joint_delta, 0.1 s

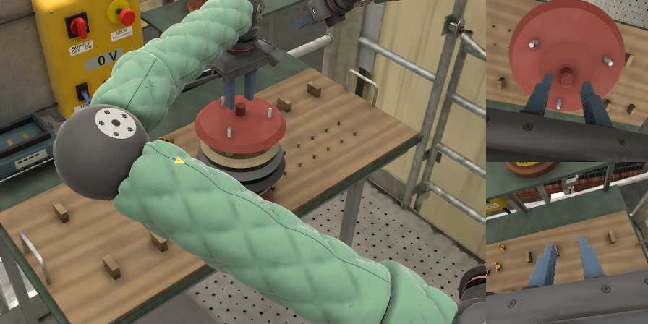R joints 122 47 -113 110 -112 65 71, 864 -217 340, 70 -2 -71, -3 -100 0, 31. L joints 122 35 -110 103 114 -83 63, 741 94 314, 0 0 -100, 0 100 0, 40. Torso joints 524. Base. Camera -57 746 1043, 58 -48 -66, -63 -78 1

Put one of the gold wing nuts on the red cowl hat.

R499499500499500499500500 L494494498463500491506500 B500500500
